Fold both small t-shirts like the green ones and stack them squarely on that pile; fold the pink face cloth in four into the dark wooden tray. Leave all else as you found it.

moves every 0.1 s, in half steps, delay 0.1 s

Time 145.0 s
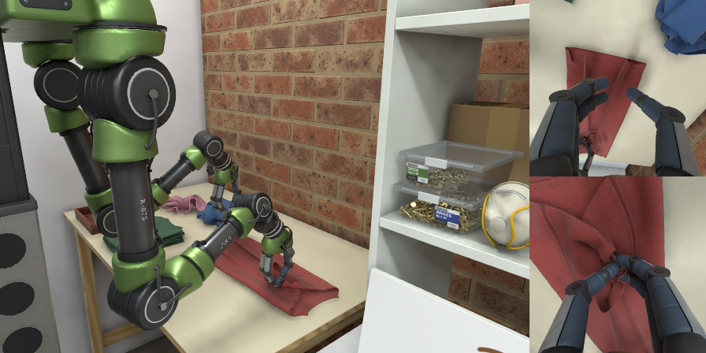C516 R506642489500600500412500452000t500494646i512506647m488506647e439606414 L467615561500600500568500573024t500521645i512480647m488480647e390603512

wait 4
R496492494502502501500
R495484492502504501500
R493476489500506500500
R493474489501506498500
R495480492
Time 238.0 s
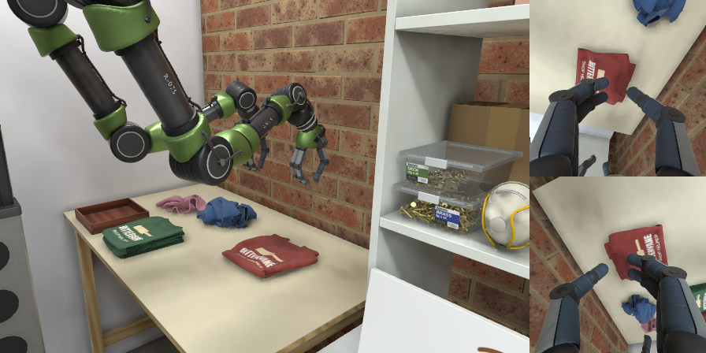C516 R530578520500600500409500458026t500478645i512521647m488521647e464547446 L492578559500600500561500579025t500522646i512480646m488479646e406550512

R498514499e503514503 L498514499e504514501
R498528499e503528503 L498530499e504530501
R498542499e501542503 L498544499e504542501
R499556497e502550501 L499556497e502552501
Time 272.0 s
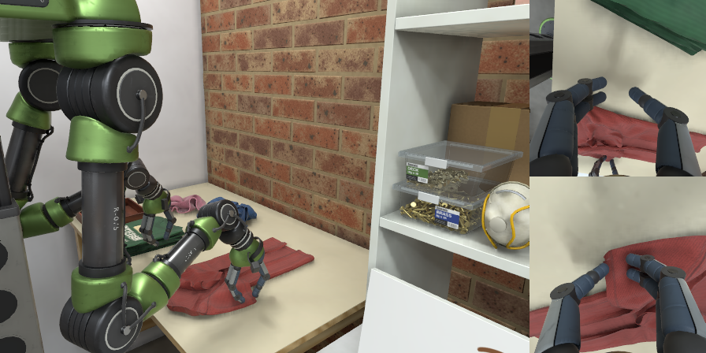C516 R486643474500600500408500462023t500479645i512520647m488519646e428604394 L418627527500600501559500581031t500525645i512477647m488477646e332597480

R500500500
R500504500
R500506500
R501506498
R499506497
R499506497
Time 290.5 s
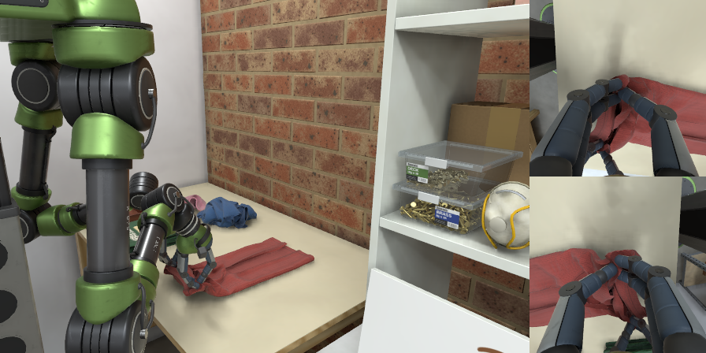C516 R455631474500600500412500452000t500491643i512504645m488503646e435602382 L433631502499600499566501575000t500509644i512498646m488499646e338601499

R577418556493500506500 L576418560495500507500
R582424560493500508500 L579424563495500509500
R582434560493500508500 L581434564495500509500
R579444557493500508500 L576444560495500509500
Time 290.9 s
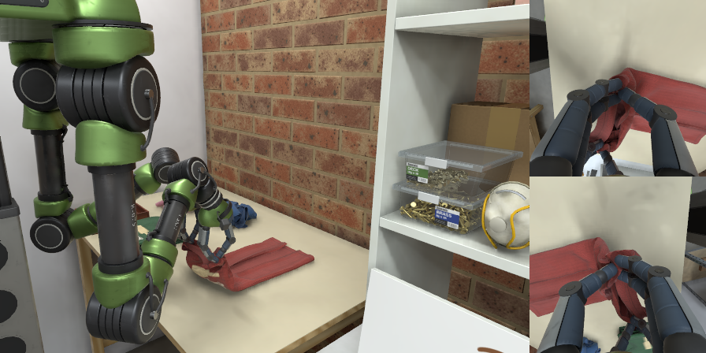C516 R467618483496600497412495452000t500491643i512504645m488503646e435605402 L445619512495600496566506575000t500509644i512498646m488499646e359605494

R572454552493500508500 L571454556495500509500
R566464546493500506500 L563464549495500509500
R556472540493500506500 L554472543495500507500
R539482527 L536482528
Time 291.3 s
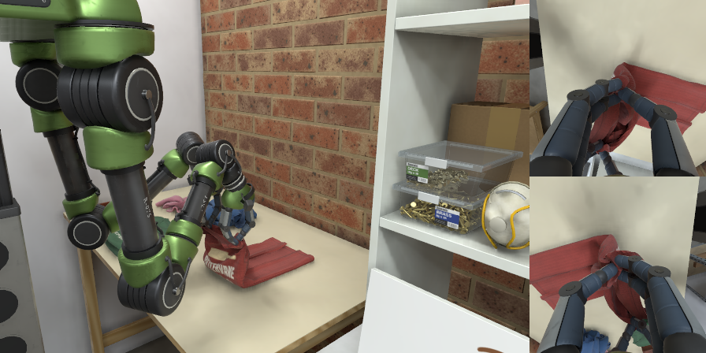C516 R479611492491599493413488453000t500491643i512504645m488503646e441605421 L457611521490599493566512574000t500509644i512498646m488499646e380605497

L518490515
hold
L498498499500500500500
L498498499
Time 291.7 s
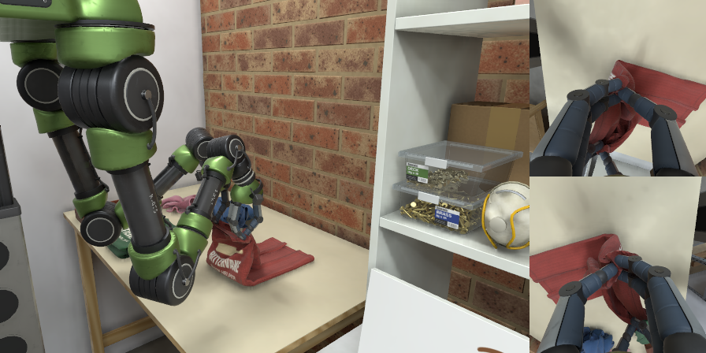C516 R483610495489599491413486453000t500491643i512504645m488503646e445603428 L460610524489599492566514574000t500509644i512498646m488499646e387603499

hold
hold
hold
hold
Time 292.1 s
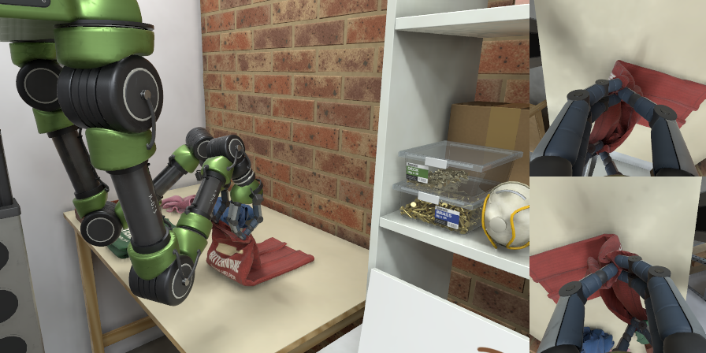C516 R483610495490599491413487453000t500491643i512504645m488503646e445603428 L460610524489599491565514574000t500509644i512498646m488499646e387603499

hold
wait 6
R516504510499500502500 L514504509497500501500
R532508523499500504500 L530510522497500503500
R550516533497500508500 L548516537494500504500
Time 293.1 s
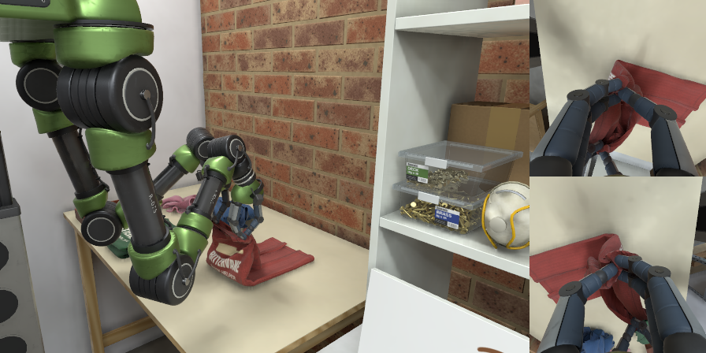C516 R484610495489599491413486453000t500491643i512504645m488503646e445603428 L461610524488599491565514574000t500509644i512498646m488499646e388603500

R559522541495498507500 L556522544493500506500
R569530545495498509500 L564530551493500506500
R574538548495500509500 L570538553493500508500
R578550550493500508500 L571550556493500508500
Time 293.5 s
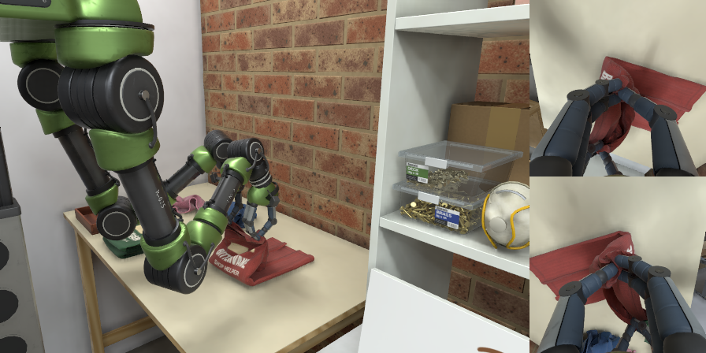C516 R494614502484598488414480453000t500491643i512504646m488503646e451601435 L471614532485598487565520574000t500509644i512498646m488499646e396601503

R579562552493500508500 L573560557492500510500
R575570551493500508500 L571570556492500510500
R572572548492500510500 L568572553493500508500
R563568542495500509500 L560568546495500509500
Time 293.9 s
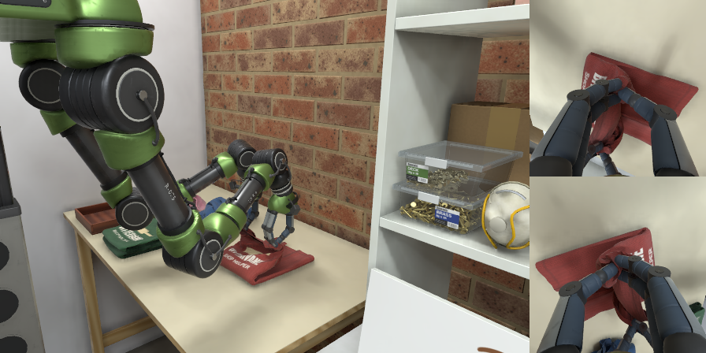C516 R507624511479596483415473454000t500492643i512504646m488503646e458596443 L483624541478596482563528572000t500509644i512498646m488499645e406596509

R556560538495500509500 L553560541495500507500
R548552532495500507500 L545552534495500507500
R540544525496500505500 L538544529496500505500
R526530516 L525530520
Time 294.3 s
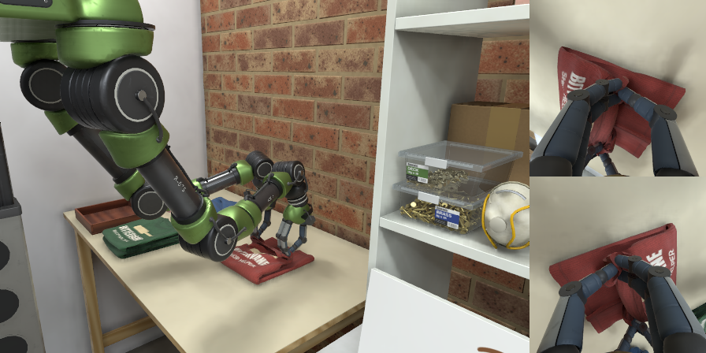C516 R516634517474594479417467455000t500492643i512504645m488503646e466591450 L492634547474594479562533571000t500509644i512498646m488499645e415591514

hold
R503504503
hold
hold
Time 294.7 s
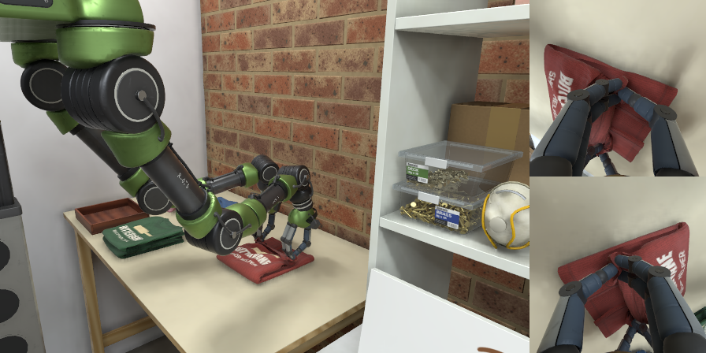C516 R518637519473594479417466456000t500492643i512504646m488503646e468588453 L494637549473594478561534571000t500509644i512498646m488499645e419588516

hold
hold
hold
hold
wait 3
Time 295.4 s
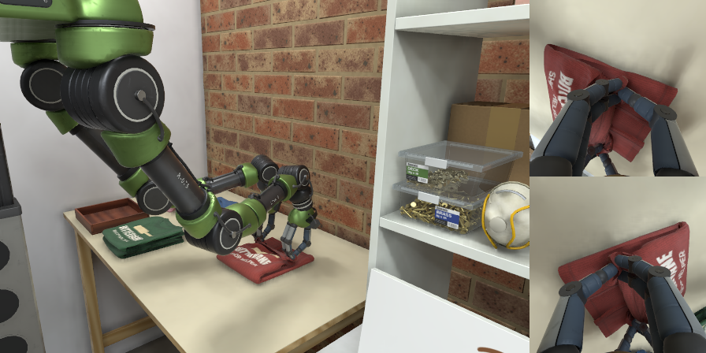C516 R518637519473594479417466456000t500492643i512504646m488503646e468588453 L494637549473594478561534571000t500509644i512498646m488499645e418588516

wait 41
R504500501 L504502506
R507504505 L511504510
R512506507 L515504516
R512506507 L517506517501500498500
R509504503498500499500
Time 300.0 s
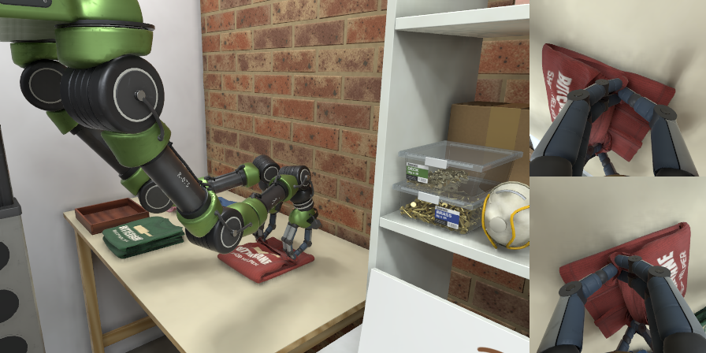C516 R520638520473594479417466456000t500492643i512504646m488503646e469587454 L496638551473594478561534571000t500509644i512498646m488499645e420587517

hold
hold
R498498499
hold
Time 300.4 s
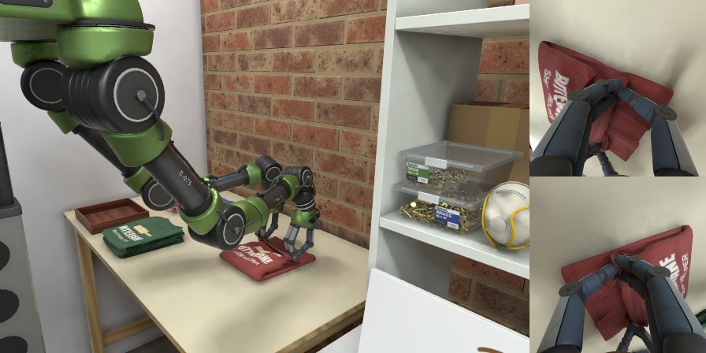C516 R521639520473594478417466456000t500492643i512504646m488503646e470586455 L497639552474594478562534571000t500509644i512498646m488499645e421585518

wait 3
L500498500
R500498500503500499500t500522487i500482490m500482489 Lt500477486i500518489m500517489
R502498501503500497500t500506496i500498497m500498496 L501498503503500499500t500493496i500502497m500500497
R504498501t500489501i500515500m500515500 L503498503503500497500t500510501i500484500m500483501
R506498502503500497500t500483502i500519501m500520501 L503498503t500516502i500479501m500478501
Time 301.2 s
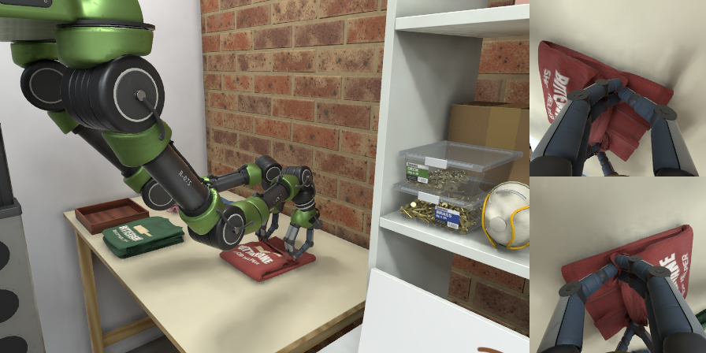C516 R521638521474594479417467456000t500492643i512505645m488504646e470586455 L497639553474594479562533571000t500509643i512497646m488498645e421585518

R506498502503500497500t500480503i500520501m500522501 L503498503503500497500t500519503i500478501m500478502
R504498501503500497500t500489502i500512501m500513501 L501498503503500497500t500511502i500488501m500488501
R504498501501500496500t500497501i500504501m500505501 L501498503t500504500i500496500
R504498501501500496500 L501498503503500497500m500499500
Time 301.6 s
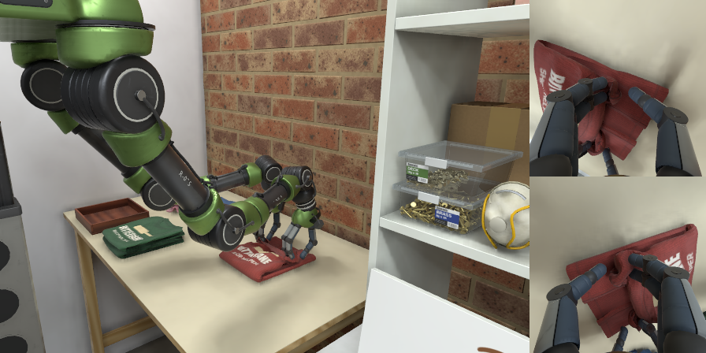C516 R522638521475595480416469455030t500475645i512523646m488522646e470587454 L498638553475595480562531572030t500524645i512477646m488478646e421586518

R504496501504500495500t500504499i500497500m500497500 L503496503t500499500m500501500
R504496501t500510497i500492498m500492498 L503496503503500497500
R504498501503500497500t500511497i500491498m500491498 L503496503503500497500
R504498501503500497500t500497501i500501500m500501500 L503498503
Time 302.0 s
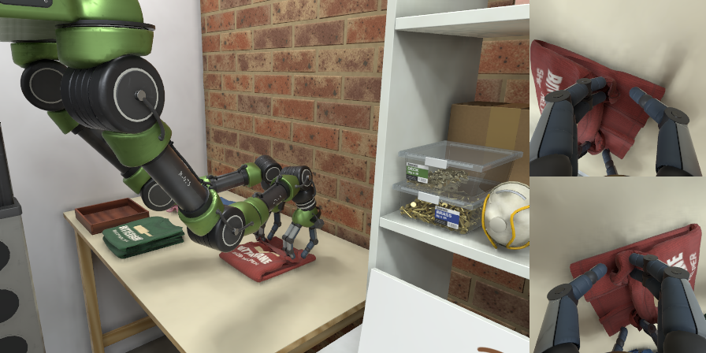C516 R523638522477596482416471455028t500478645i512523646m488523646e470587454 L499638554477595482563529572033t500525645i512475646m488476646e421586518

Rt500493502 L501498503501500496500
R500498500 Lm500499500
hold
hold
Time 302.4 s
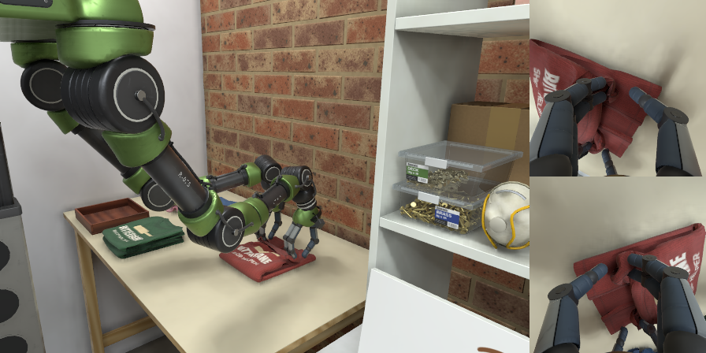C516 R524638522478596483415473454029t500476645i512522646m488522646e469587454 L499638555478596483563527573032t500525646i512475646m488477646e421586518

hold
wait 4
R503500503505500493500 L506500502506500496500
R509500510509500486500 L511502506510500489500
R516502514513500481500 L517502511515500482500
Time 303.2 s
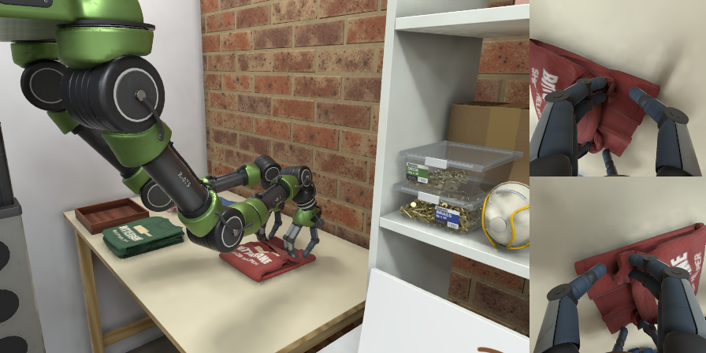C516 R524638522480597484415475454031t500475645i512523646m488523646e469587454 L500638555480597484563525573032t500525646i512475646m488476646e421586517

R520502520517500476500m500501500 L521502512517500476500
R525500526521500472500 L526502516521500472500
R528500529524500470500 L532500518524500470500
R528492529523500472500 L530492517523500472500
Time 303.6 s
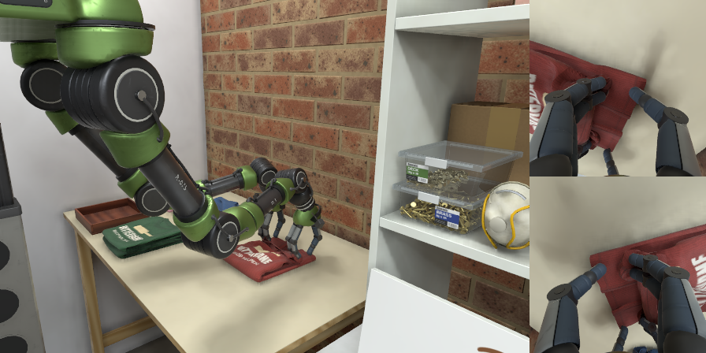C516 R527639526491599492413488453031t500475645i512523646m488524646e467590451 L504639557490599492565512575032t500525646i512475646m488476646e417589515

R525484526520500475500 L527484514520500475500
R515472516515500482500 L518472509515500482500
R507462509 L509462503510500489500
R496460500507500494500 L500458496
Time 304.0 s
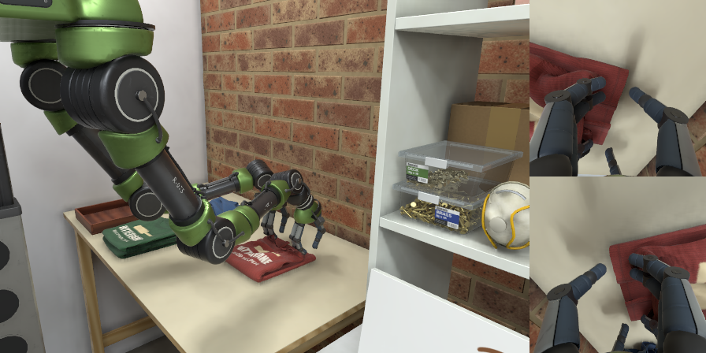C516 R532636531506600504412507452031t500475645i512523646m488524646e464592449 L509636560505600505566493575032t500525646i512475646m488476646e414591513

R487462495 L490462488503500497500
R481470489501500496500 L484470481
R477474487 L482476480501502498500
R483484489 L485484484
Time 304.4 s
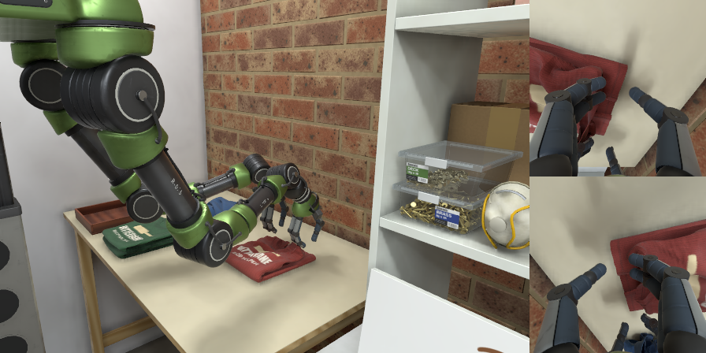C516 R531631530508599506413510453031t500475645i512523646m488524646e463593448 L508631559507600507566490575032t500525646i512475646m488476646e413592512

R489490494
L495496496500500500500
hold
hold
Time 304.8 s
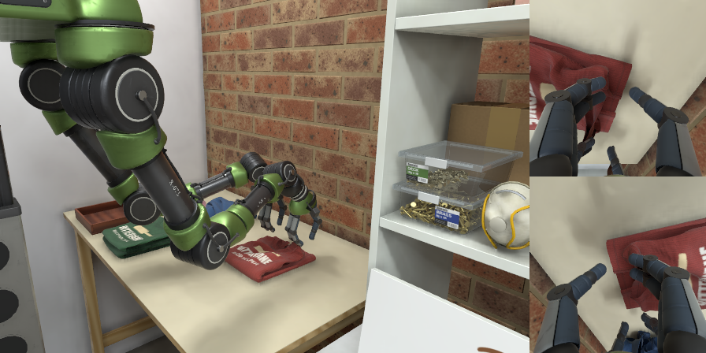C516 R529629529509599506413511453031t500475645i512523646m488524646e462594447 L506629557508599507566490574032t500525646i512475646m488476646e411594511

hold
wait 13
R496506494495500507500t500498500i500502500m500502500 L495506496496500505500t500502500i500499500m500498500
R493516491491500514500t500497500i500504500m500503500 L489516494490500511500t500503500i500498500m500497500
R490526488487500519500 L486526493485498518500
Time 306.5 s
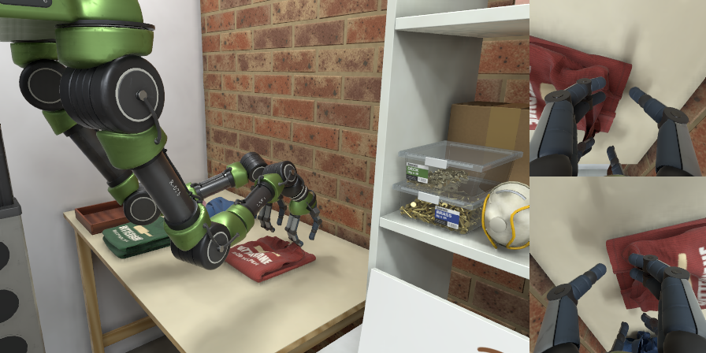C516 R529629529508600506413509452032t500475645i512524646m488524646e462594447 L506629557507600506566491574033t500525646i512475646m488475646e411593511

R489534490485500522500 L486534493482498519500i500498500
R491540490486500520500 L490538492485500518500
R494542493488500515500 L492542493488500515500
R496538494492500510500 L495538496492500510500
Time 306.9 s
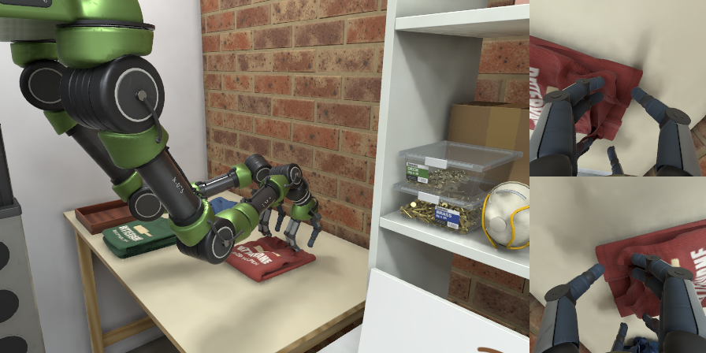C516 R527635527496600498412496452037t500472645i512527646m488527646e465591450 L504635556497600497566504575038t500528646i512473646m488473647e414591513

R497532497 L497532497495500507500
R497522497497500503500 L496522499
hold
hold
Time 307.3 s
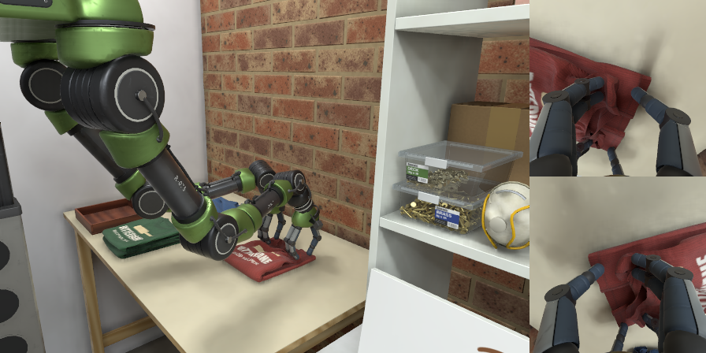C516 R527640527492599494413490453037t500472645i512527646m488527646e466590451 L504641555492599494566510575038t500528646i512473646m488473646e416590514

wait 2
Ri500500501
hold
R498502499m500501501 L498502499
hold
L498504499
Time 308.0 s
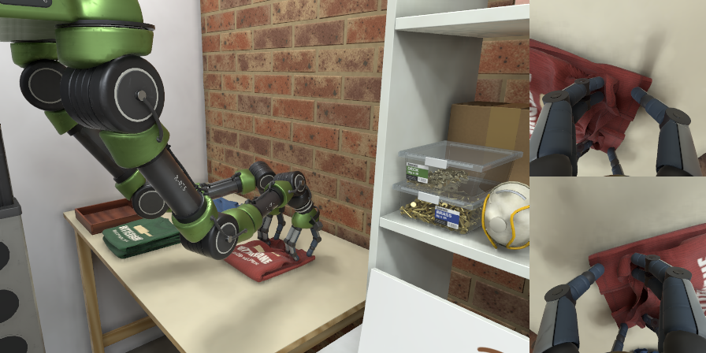C516 R527641527492599493413489453037t500472645i512527647m488527647e466590451 L503641556492599494566510575038t500528646i512473646m488473646e416590514

R498502499i500501500
L499504497
Li500500501
R498502499
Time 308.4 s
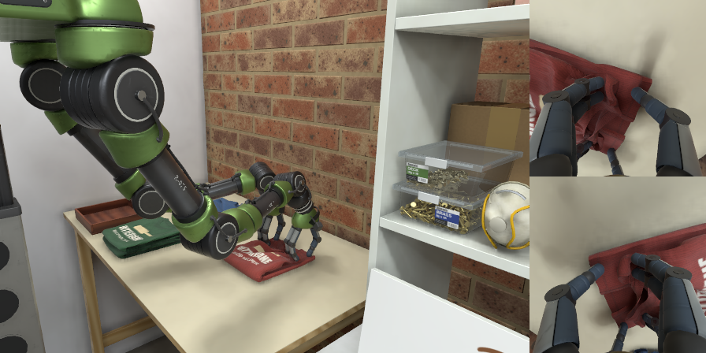C516 R527641527492599493413489453037t500472645i512527647m488527647e466590451 L503642555492599494566510575038t500528646i512473646m488473646e416590514

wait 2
Lm500500501
Ri500501499
R499502497497500503500m500501500 L498502499497500501500
R498504499493500508500 L498502499496500505500i500499500
R500504500491500514500i500501500 L498504499493500508500t500501500
R500502500488500515500 L498504499493500508500i500499499
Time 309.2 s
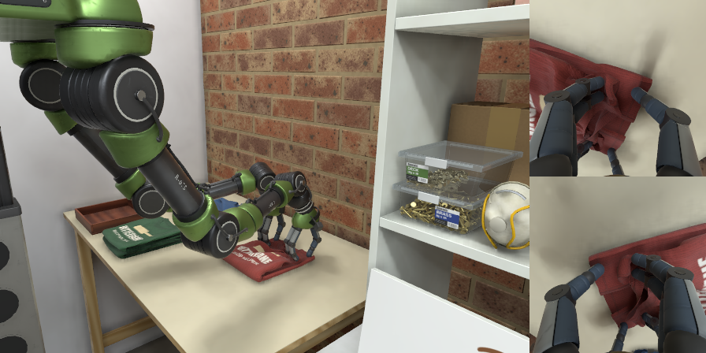C516 R527641527490599492413487453037t500472645i512527646m488527646e467589452 L503642555491599493566511575038t500528646i512473647m488473647e416590514

R500502500491500514500t500499500 L498504499493500508500
Ri500501501 L496504499496500505500
R497504497i500500501 Lm500500499
hold
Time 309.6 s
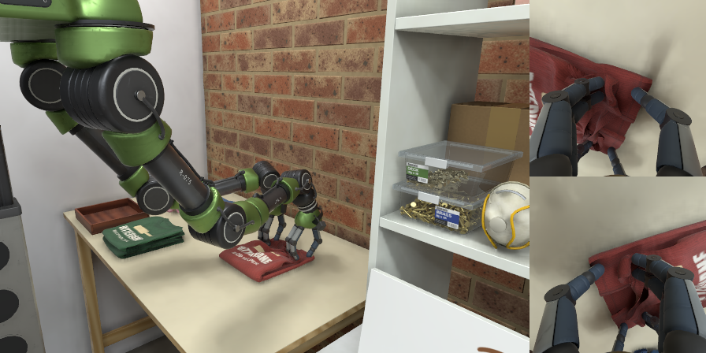C516 R527641527483598487414479453038t500472645i512527646m488527646e470585456 L504642556487599490565516574038t500528645i512473646m488473647e419588516

L496506499m500499499
Rt500499501 Lm500499500
hold
Li500500501
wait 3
Rt500500501i500499500m500500501 Li500501500
R495504496497500501500t500505500i500495500m500495500 Lt500496501i500506500m500504501
L495504496497500503500
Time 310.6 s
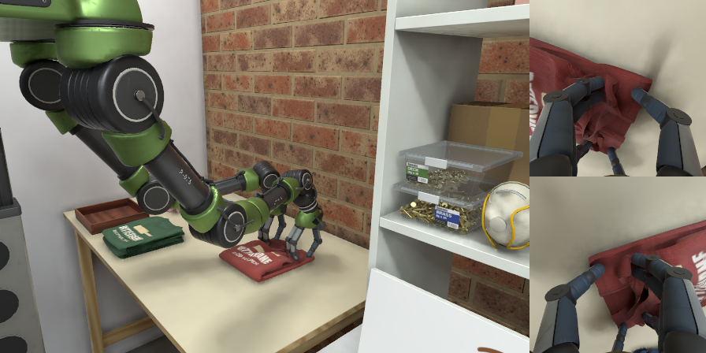C516 R527641527483598487414478453037t500473646i512527647m488527647e471585456 L504642556487599490565516574038t500528645i512473647m488473646e419588516

R493506495497500503500t500506500i500495500m500494500 L494504493496500505500t500496500i500506500m500505500
R493504495496500505500t500505500i500495500m500495500 L492504493t500495500i500506500m500506500
R491502495t500505500i500495500m500495500 L492504493496500505500t500495500i500506500m500506500
R491502495496500505500t500505500i500495500m500495500 L492504493496500505500i500506500m500506500
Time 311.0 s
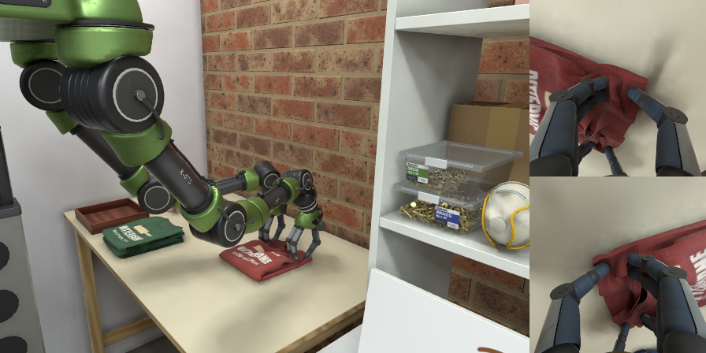C516 R526642526481597485415476454024t500480645i512521647m488521647e471585456 L503642555486598488565518574027t500522645i512480647m488478647e419587516

R491502495t500505500i500495500m500495500 L492504493t500496500i500506499m500506499
R491502495497500503500t500505500i500494500m500495500 L492504493496500505500t500496500i500507499m500506499
R491502495497500503500t500505500i500494500m500495500 L492502493t500496500m500506499
R491502495497500503500t500505500i500494500m500495500 L494502493496500505500t500496501i500506500m500505500
